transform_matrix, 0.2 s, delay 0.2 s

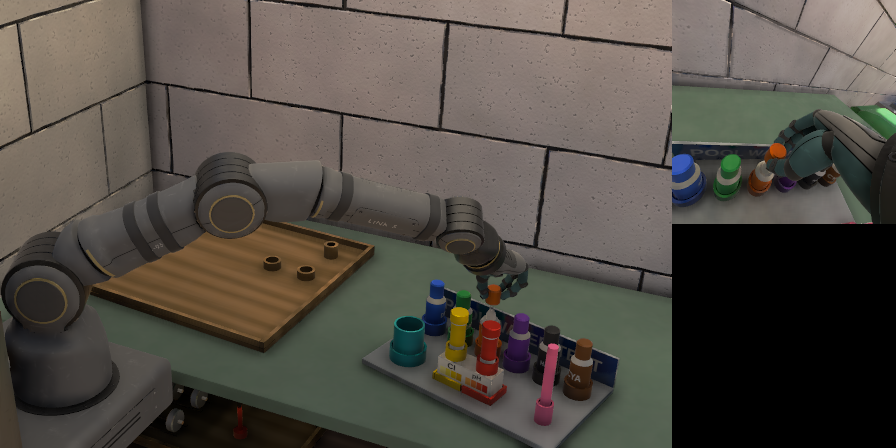R 483 -486 988, 31 24 -92, 65 -76 2, 17, tips 13 24 105, 20 54 105, 5 53 105. Base. Camera -743 -755 1692, 82 36 -44, 41 -91 2
matrix: 0.692 0.653 0.307 0.483 0.609 -0.757 0.238 -0.486 0.388 0.022 -0.922 0.988; gripper: 0.017; thumb: 0.013 0.024 0.105; index: 0.020 0.054 0.105; middle: 0.005 0.053 0.105
base: 0.000 0.000 0.000

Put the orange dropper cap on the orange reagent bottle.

matrix: 0.703 0.652 0.282 0.483 0.614 -0.758 0.222 -0.486 0.359 0.017 -0.933 0.982; gripper: 0.002; thumb: 0.013 0.031 0.103; index: 0.019 0.050 0.104; middle: 0.005 0.049 0.103
